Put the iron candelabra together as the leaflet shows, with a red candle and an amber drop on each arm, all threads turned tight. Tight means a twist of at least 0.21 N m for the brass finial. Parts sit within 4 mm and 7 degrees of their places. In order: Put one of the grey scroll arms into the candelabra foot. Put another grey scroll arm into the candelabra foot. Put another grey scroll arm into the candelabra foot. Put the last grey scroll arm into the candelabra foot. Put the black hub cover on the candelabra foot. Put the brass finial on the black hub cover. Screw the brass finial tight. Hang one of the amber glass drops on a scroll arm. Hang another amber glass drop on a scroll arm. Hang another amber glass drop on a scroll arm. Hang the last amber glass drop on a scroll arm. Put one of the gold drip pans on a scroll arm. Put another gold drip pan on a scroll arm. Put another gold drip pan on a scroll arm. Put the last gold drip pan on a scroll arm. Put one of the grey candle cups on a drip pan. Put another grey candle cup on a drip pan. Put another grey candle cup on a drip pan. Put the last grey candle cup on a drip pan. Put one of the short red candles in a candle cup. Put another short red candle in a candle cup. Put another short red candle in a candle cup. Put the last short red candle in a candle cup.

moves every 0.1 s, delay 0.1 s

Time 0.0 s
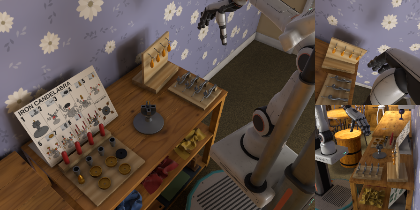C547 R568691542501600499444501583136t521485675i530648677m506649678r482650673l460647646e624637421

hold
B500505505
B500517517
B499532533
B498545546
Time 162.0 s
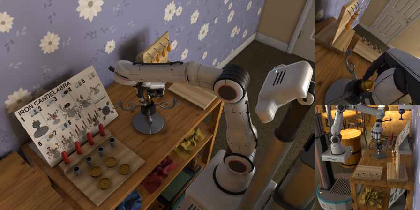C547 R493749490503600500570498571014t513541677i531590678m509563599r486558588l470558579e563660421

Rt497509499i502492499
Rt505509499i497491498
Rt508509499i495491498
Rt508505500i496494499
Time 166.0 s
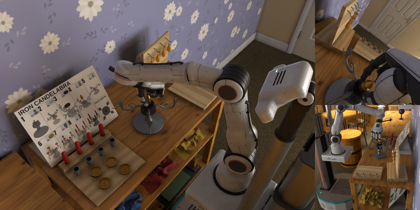C547 R493749490503600500570498571009t505545677i538587678m509563599r486558588l470558579e563660421

Rt506509499i496491498
Rt508509499i495491498
Rt508505500i496495499
Rt508504500i496495498
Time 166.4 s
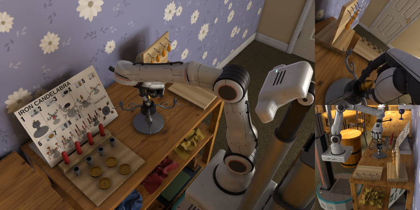C547 R493750490503600500570498571000t504552676i538580678m509563599r486558588l470558579e563660421

Rt509503499i495496498
Rt511503499i494496498
Rt512504498i493496497
Rt513505498i493496497
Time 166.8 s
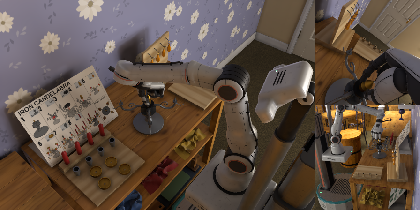C547 R493750490503600500570498571003t507549676i534583678m509563599r486558588l470558579e563660421

Rt513506498i493494497
Rt512508498i494493498
Ri496492498
Rt504499500i498501500
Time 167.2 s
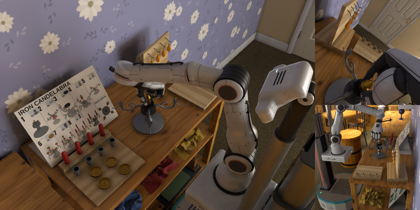C547 R493750490503600500570498571009t516544676i525587678m509563599r486558588l470558579e563660421

Rt502496500i499504500
Rt500496500i501504500
Rt494498500i506502500
Rt487503500i513498500
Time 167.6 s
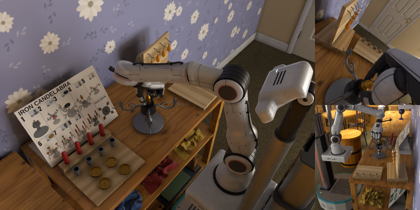C547 R493749490503600500570498571014t521541677i522590678m509563599r486558588l470558579e563660421

Rt484508500i516493500
Rt488509499i512491499
Rt496509499i504492499
Rt503509499i497492498
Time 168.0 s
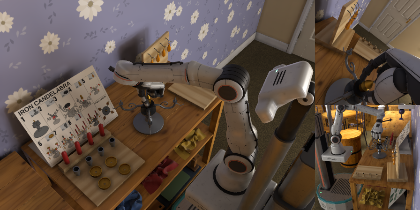C547 R493750490503600500570498571006t504547676i540585678m509563599r486558588l470558579e563660421

Rt507509499i495491498
Rt508506500i496494499
Rt508504500i496495499
Rt509504500i495496498
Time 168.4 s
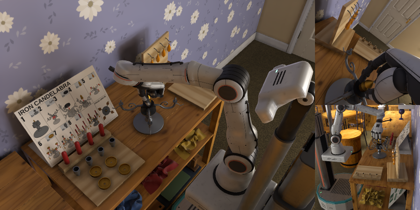C547 R493750490503600500570498571000t504552676i538580678m509563599r486558588l470558579e563660421

Rt509504499i494496498
Rt510504498i493496497
Rt512505498i493495497
Rt512506498i493495498
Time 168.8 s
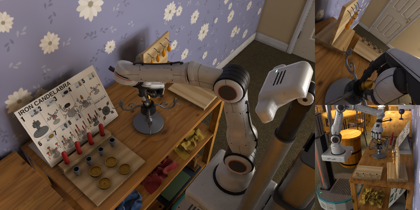C547 R493750490503600500570498571004t509548677i532584678m509563599r486558588l470558579e563660421

Rt511507498i494494498
Rt510508498i496493498
Rt505499500i497501500
Rt502497500i498504500
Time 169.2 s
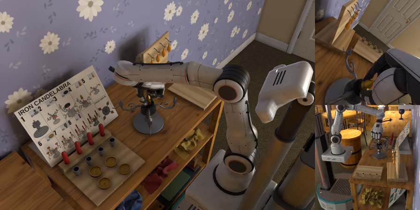C547 R493750490503600500570498571009t519544677i523587678m509563599r486558588l470558579e563660421

Rt501496500i500505500
Rt496497500i504503500
Rt489501500i510500500
Rt484506500i515495500
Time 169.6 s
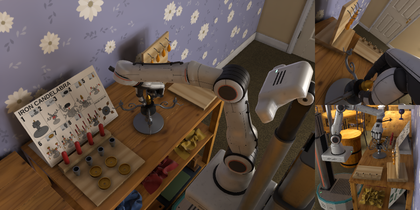C547 R493749490503600500570498571015t520540677i524591678m509563599r486558588l470558579e563660421

Rt485509500i514492500
Rt492509499i507492499
Rt501509499i500491499
Rt506509499i495491498
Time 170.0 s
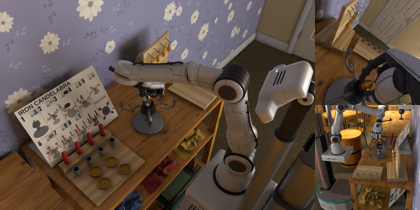C547 R493749490503600500570498571003t502548677i541584678m509563599r486558588l470558579e563660421

Rt508508499i495491498
Rt508505500i496495499
Rt509504499i496496498
Rt510503499i495496498
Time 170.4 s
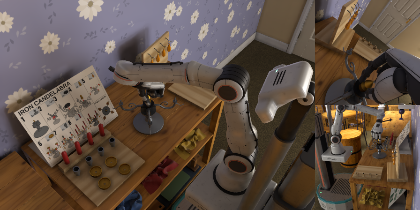C547 R493750490503600500570498571000t505552676i537580678m509563599r486558588l470558579e563660421

Rt511504499i494496498
Rt512504499i493496498
Rt512505498i492495497
Rt512507498i493494497
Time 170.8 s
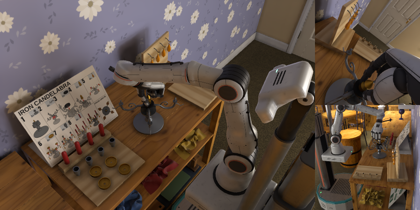C547 R493750490503600500570498571005t510547677i531584679m509563599r486558588l470558579e563660421

Rt511508497i495493497
R501499500
Rt503498500i498503500
Rt501496500i499505500
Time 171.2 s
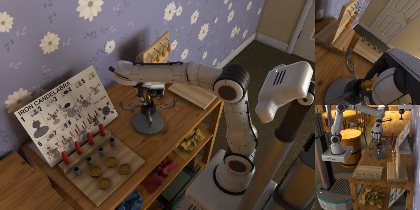C547 R493750490503600500570498571009t520544676i523587678m509563599r486558588l470558579e563660421

Rt499496500i502505500
Rt492499500i508502500
Rt485504500i513497500
Rt483508500i515492500
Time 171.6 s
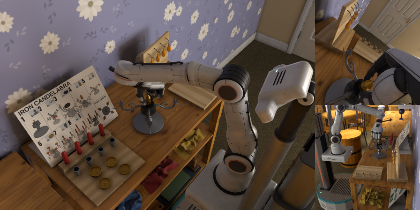C547 R493750490503600500570498571016t518540676i526592678m509563599r486558588l470558579e563660421

Rt489509500i510491500
Rt498509499i503492499
Rt505509499i496491498
Rt508509499i495491498
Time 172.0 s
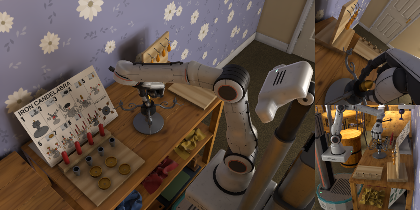C547 R493750490503600500570498571001t502550676i540582678m509563599r486558588l470558579e563660421

Rt508505500i496494499
Rt508504500i496495499
Rt509504499i495496498
Rt510504499i494496498
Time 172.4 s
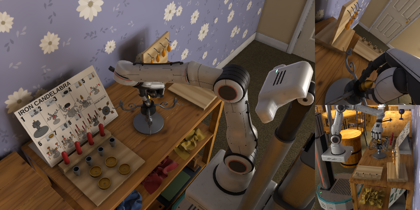C547 R493750490503600500570498571000t505551676i537581678m509563599r486558588l470558579e563660421

Rt511504498i493496497
Rt513505498i493495497
Rt513506498i493494497
Rt512507498i494493497
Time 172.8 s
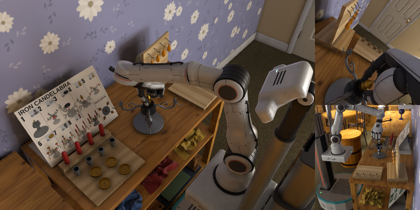C547 R493750490503600500570498571006t511546676i530586678m509563599r486558588l470558579e563660421

Rt510508498i496492498
Rt505499500i497501500
Rt503496500i499504500
Rt501496500i500504500
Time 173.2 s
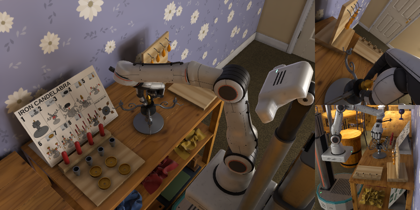C547 R493750490503600500570498571010t519544677i522588678m509563599r486558588l470558579e563660421

Rt495498500i505502500
Rt488502500i512499500
Rt484507500i516494500
Rt486509500i513492500
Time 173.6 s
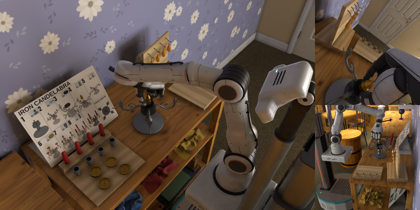C547 R493750490503600500570498571015t515540677i528591678m509563599r486558588l470558579e563660421

Rt494509499i506492499
Rt502509499i498492498
Rt507509499i495491498
Rt508506500i495494499
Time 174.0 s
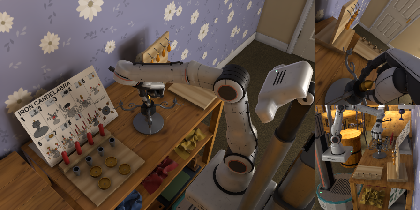C547 R493750490503600500570498571001t502550676i540582678m509563599r486558588l470558579e563660421

Rt508505500
Rt509504499i496495498
R501500500t510504499i495496498
Rt511504498i494496497
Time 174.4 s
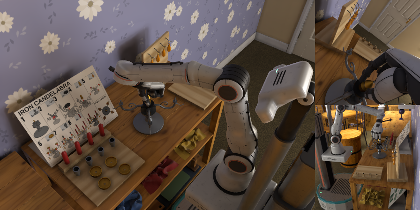C547 R493750490503600500570498571000t506550677i537581678m509563599r486558588l470558579e563660421

Rt512505498i493496497
Rt512506498i493495498
Rt511507498i493494498
Rt510508498i495493498
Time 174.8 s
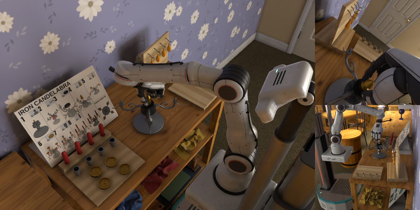C547 R493750490503600500570498571007t514546676i528586678m509563599r486558588l470558579e563660421

Rt505499500i496501500
Rt503497500i498503500
Rt502496500i500505500
Rt498497500i503504500
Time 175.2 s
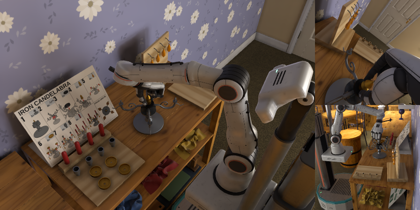C547 R493750490503600500570498571012t520542677i522589678m509563599r486558588l470558579e563660421

Rt491500500i509501500
Rt484505500i514495500
Rt484509500i515492500
Rt491509499i509492499
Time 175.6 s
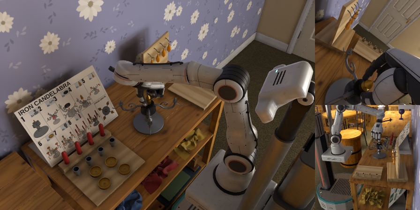C547 R493750490503600500570498571015t515540677i529591678m509563599r486558588l470558579e563660421

Rt499509499i501492499
Rt505509499i495491498
Rt507509499i494491498
Rt508505500i496495499
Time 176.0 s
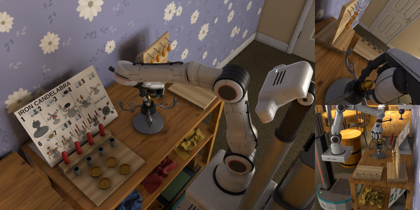C547 R493750490503600500570498571000t504552676i539580677m509563599r486558588l470558579e563660421

Rt508504500
Rt509504499i495496498
Rt511504499i494496498
Rt512504498i493496497
